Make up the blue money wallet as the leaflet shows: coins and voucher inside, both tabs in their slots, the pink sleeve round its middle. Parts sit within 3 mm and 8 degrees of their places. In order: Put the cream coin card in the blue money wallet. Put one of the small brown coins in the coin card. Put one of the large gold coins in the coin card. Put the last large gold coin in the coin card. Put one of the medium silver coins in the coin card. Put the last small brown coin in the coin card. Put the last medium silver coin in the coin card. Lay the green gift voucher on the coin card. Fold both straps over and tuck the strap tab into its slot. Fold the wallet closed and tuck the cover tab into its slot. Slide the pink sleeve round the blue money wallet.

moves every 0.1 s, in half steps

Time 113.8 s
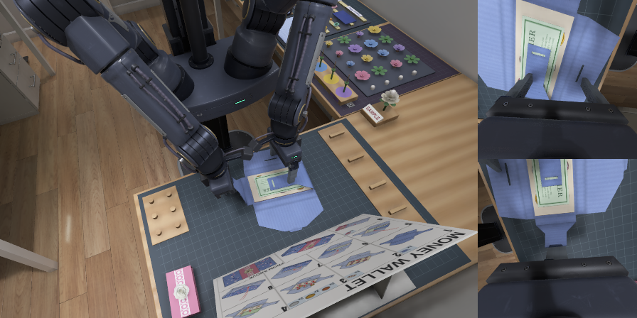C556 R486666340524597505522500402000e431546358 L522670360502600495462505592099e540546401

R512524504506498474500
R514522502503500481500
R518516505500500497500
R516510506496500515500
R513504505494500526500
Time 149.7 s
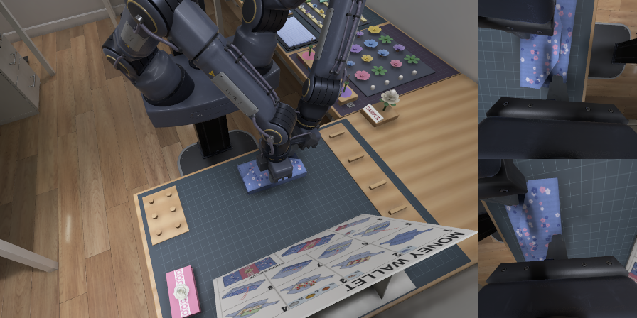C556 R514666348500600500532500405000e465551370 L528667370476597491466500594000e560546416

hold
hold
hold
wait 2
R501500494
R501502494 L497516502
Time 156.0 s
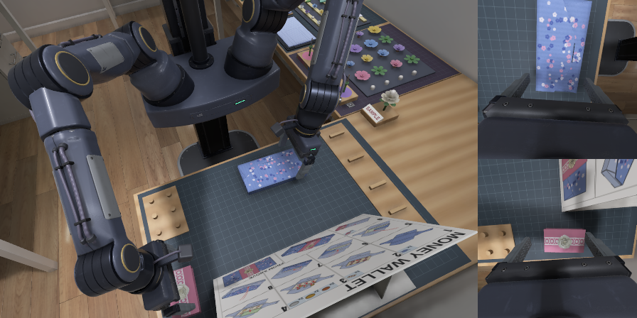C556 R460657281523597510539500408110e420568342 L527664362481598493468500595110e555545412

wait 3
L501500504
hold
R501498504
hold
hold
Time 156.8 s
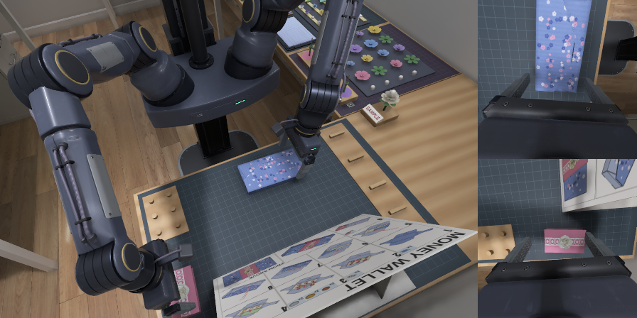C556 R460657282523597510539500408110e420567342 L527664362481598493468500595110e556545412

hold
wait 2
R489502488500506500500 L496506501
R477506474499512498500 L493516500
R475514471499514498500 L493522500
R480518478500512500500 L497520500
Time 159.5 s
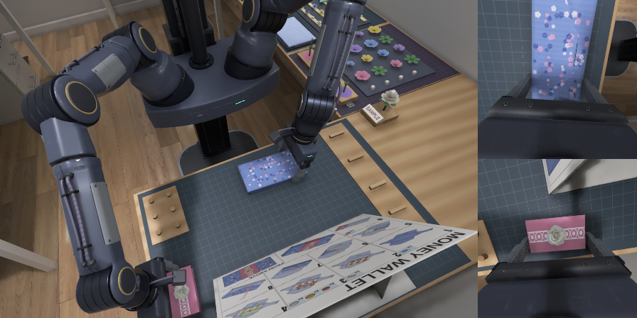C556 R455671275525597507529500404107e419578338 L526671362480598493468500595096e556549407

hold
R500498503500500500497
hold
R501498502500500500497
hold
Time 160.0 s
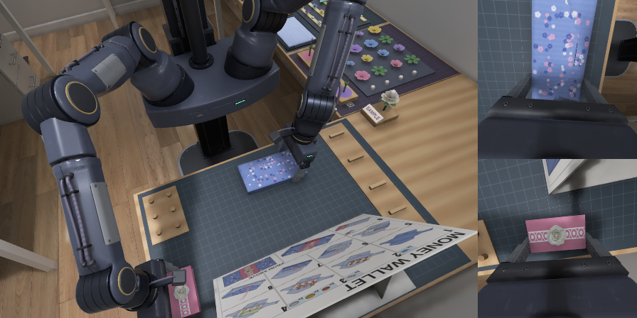C556 R455671275525597507529500404102e419578338 L526671362480598493468500595096e556549407

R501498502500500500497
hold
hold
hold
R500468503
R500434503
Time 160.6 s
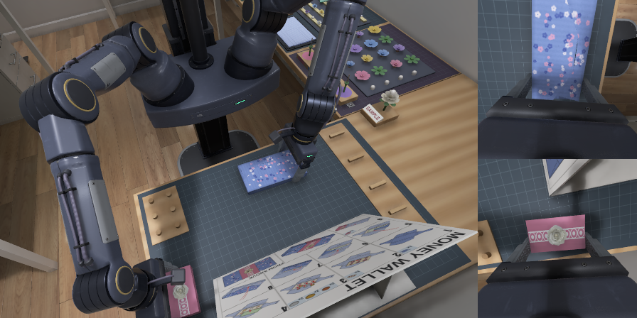C556 R455667275525597507529500404101e419577338 L526671362480598493468500595095e556549407

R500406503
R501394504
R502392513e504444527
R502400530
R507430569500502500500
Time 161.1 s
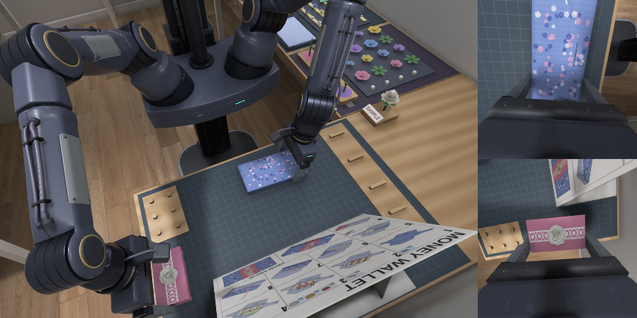C556 R456640280525597507528499404101e418561346 L526671362480598493468500595095e556549407

R509462604500504500500
R513484623500506500500
R512496633500506500500
R513504637502504499500
R513506637502504499500
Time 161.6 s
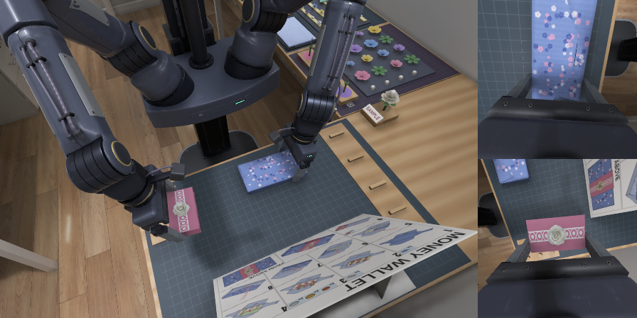C556 R459637315526596505524499403101e410539365 L526671362480598493468500595095e556549407

R515510636503506500500
R517520629
R528552607500502500500 L501492502
R539584577500502500500 L501486502
R547604553 L500488500
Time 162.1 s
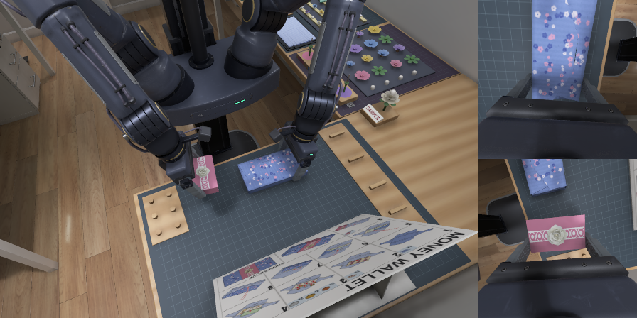C556 R467652343526597505520499402101e412533373 L527669362480598494468500595095e556549408

R545602530
R544584521 L498496501
R543554516 L498496501
R535532515
R524518510
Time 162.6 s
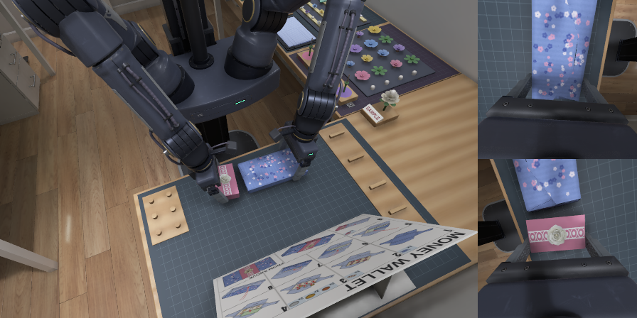C556 R478669347525597505520500402101e429543360 L526669362480598494468500595095e555548408

R513506505
hold
hold
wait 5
R507500503
R513500505
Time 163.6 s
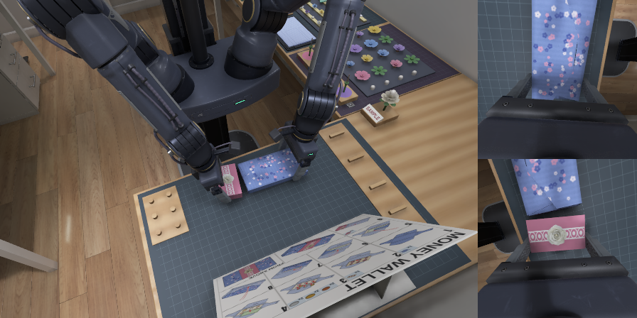C556 R480670348526597505520500402101e431544360 L526669362480598494468500595095e555548408

R515500504
R511498502
R507498500500496500500
R505496497500492500500
R505498497500490500500
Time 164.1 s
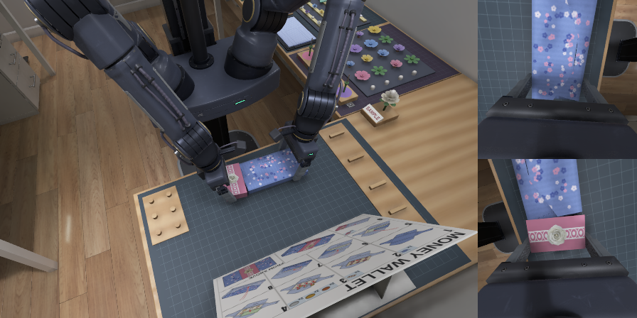C556 R483670348525597506523500403101e433545359 L526669361480598493467500595095e555548408

R508498497499488498500
R507498500499488498500
R507498500500492500500
R510500503
R511500505
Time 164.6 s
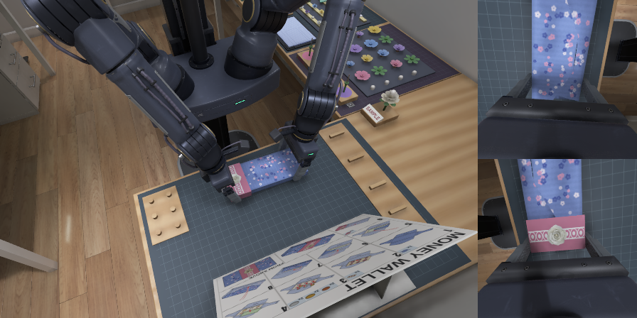C556 R485670347524597508532500405101e433546358 L527669362481598493467500595095e555548408

R511498505
R508498504
R505500504
hold
hold
hold
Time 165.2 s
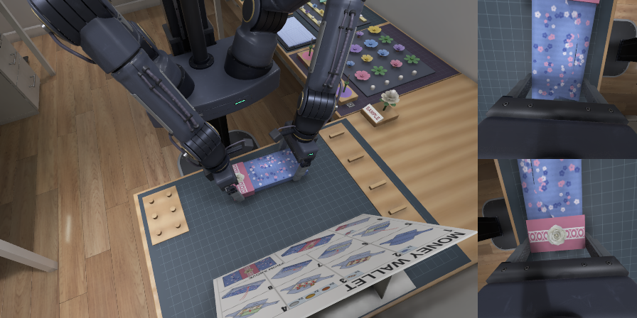C556 R487670348525597508532500405101e435546358 L527669362481598493467500595095e555548408

R511498505
R521498510
R527498510
R528500512e529502507
R535500515e534502510
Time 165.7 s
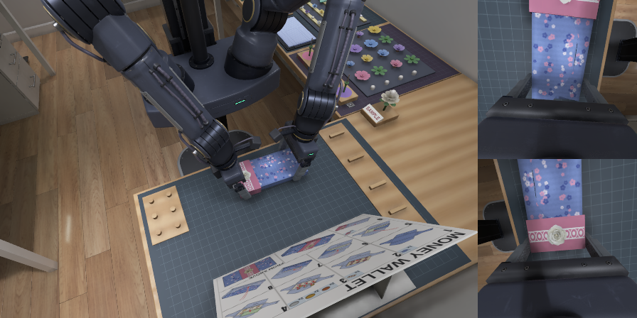C556 R493670350525597508532500405101e440546360 L527669362481598493468500595095e555548408

R543498516e536504509
R546498517e536506509
R546498517e537506511
R543500516e535508512
R543498516e532508511
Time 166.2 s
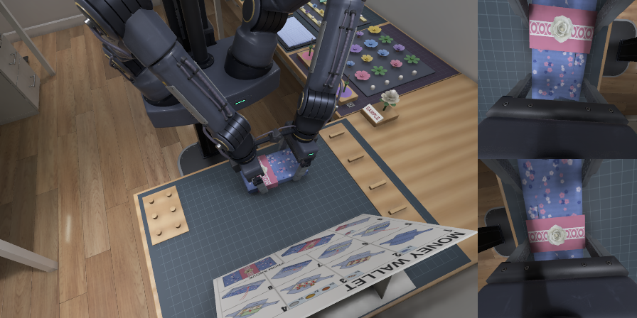C556 R505670354524597508532500405101e450547363 L527669362480598493468500595095e555548408

R539498514e529508509
R530498511e522506507
R515498507e512504504
Re504502499
hold
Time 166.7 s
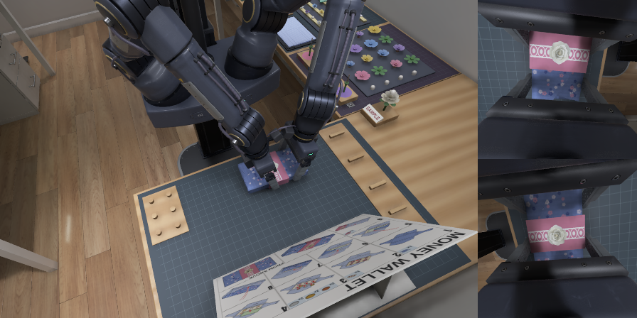C556 R512670357524597508532500405101e455548365 L526669362480598493468500595095e555548409

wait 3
R497500500
hold
hold
R497498500
hold
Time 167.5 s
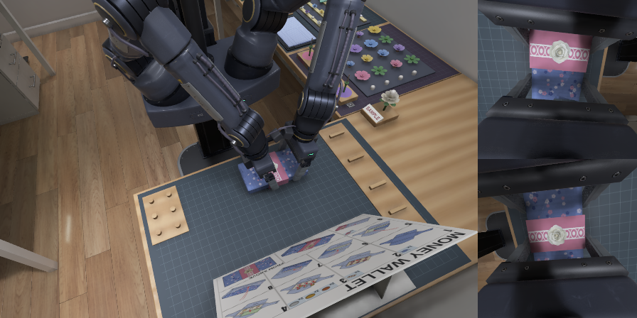C556 R511670356525597508532500405101e455548365 L526669361480598493468500595095e555548408

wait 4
R498502501 L500500503
R498504501 L500504503
R500504503 L498506501
R500504503 L498504501
hold
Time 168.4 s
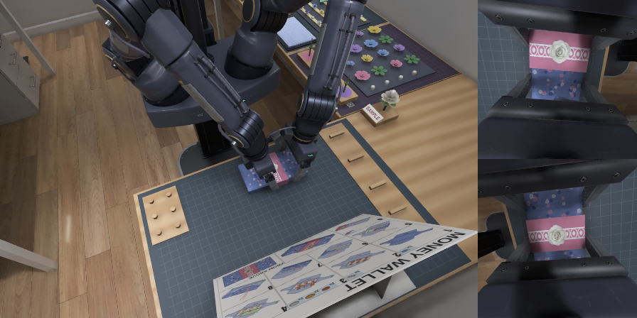C556 R511671356525597508532500405101e455549364 L527670362480598494468500595095e556549408

hold
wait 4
L496498501
hold
L498498501
hold
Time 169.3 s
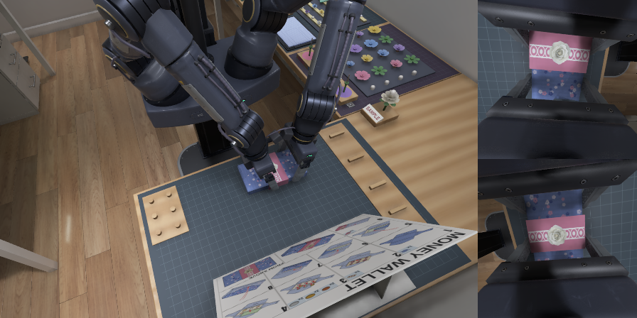C556 R511671357525597508532500405101e455549364 L526670362480598494468500595095e555549407

R498500501500500500509 L498498501500500500515
L498498501
hold
hold
hold
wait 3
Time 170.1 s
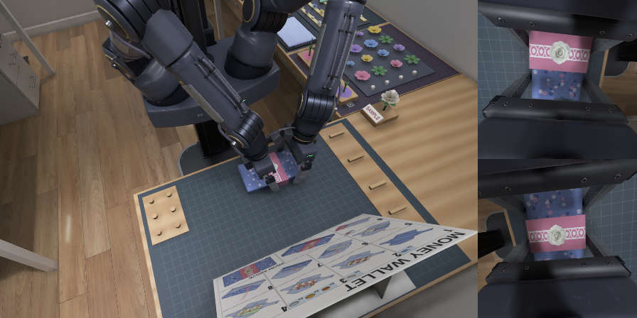C556 R511671357525597508532500405110e455549364 L526670362480598494468500595110e555549407

R494476499 L502476503
R489452498 L509452506
R481440497 L516440509
R473438492 L524440510
R452430484 L546432517
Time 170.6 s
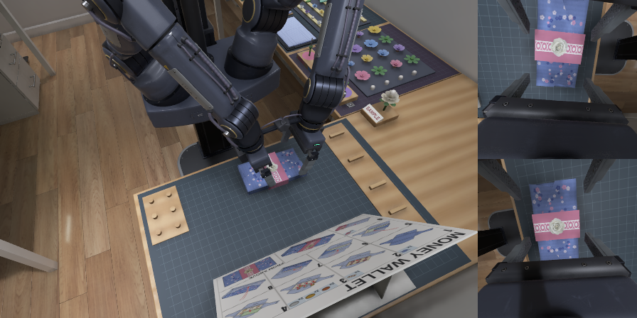C556 R508660355525597508531499405110e447542368 L530659363480598494468500595110e557543417

R435428480 L564426521
R441440482 L557440521
R456458487 L540460516
R475480493 L520480508
R492494499 L505492504
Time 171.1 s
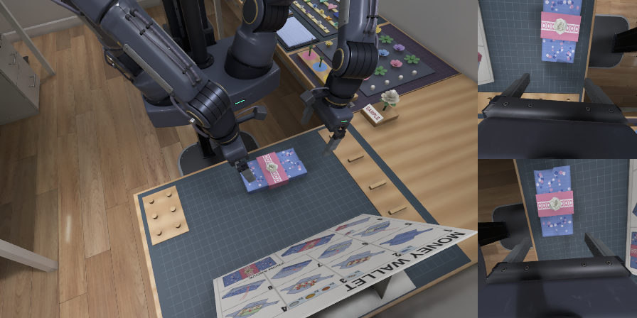C556 R495646351525597508532500405110e431534372 L543645367480598493468500595110e559537431

hold
hold
L498500501
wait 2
L500500500
hold
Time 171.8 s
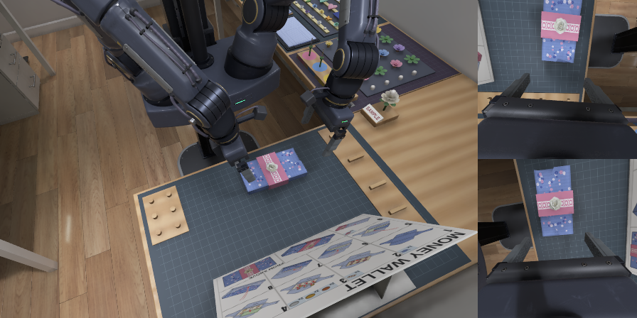C556 R495646351525597508532500405110e431534372 L543645367480598494468500595110e559537431

hold
hold
hold
hold
hold
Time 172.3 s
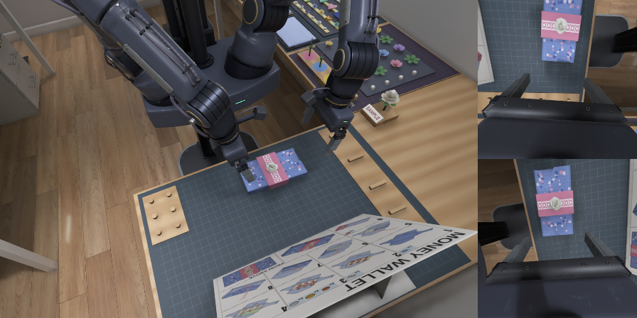C556 R495646351525597508532500405110e431534372 L543646367480598494468500595110e559537431

hold
hold
hold
hold
hold
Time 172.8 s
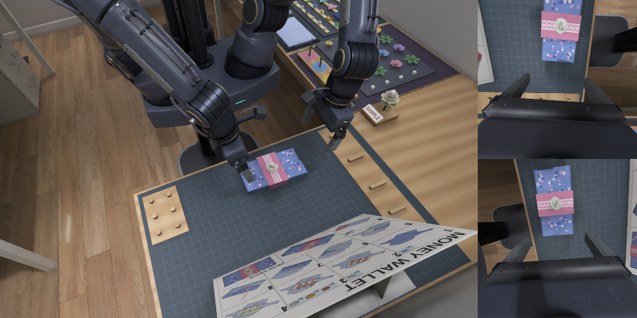C556 R495646351525597508532500405110e431534372 L543646367480598494468500595110e559537431

done
